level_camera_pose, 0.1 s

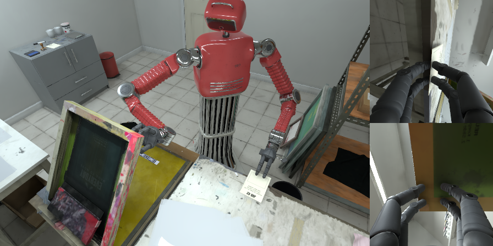R -218 561 523, -41 -64 -65, -35 77 -54, 30, tips 18 -19 147, 18 27 149, -18 27 149, -18 -19 146. L 348 933 589, -51 36 -78, -20 -93 -30, 0, tips 18 7 145, 18 -4 146, -18 -6 147, -18 6 146. Camera 946, -3 68 73, 100 5 0
R446640381459436435465577446030t500500500i500500500m500500500r500500500 L587733397449536422480407470000t500500500i500500500m500500500r500500500

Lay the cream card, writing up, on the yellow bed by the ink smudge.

R447644383453449428473586456056t500495500i500520500m500519500r500494500 L586730398447532421483405474000t500486493i500525485m500526485r500473484
